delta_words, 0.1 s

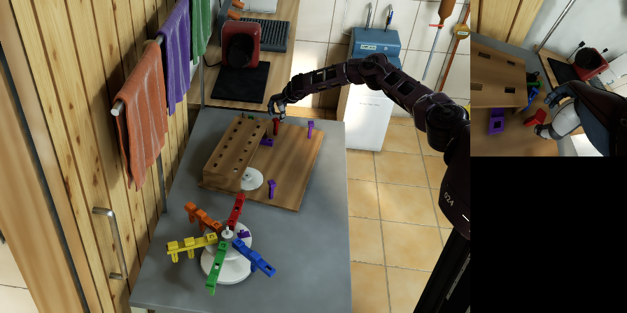R 169 993 1403, 0 100 0, -52 0 86, 39, tips 13 14 104, 20 65 105, 6 65 105, -8 34 55, -18 33 50. Base. Camera 1093, 1 65 76, 100 -2 0

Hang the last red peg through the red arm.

R down 13 away 1 tipaway 0 close 6t500506500i500495500m500495500r500500500l500500499 B500500500
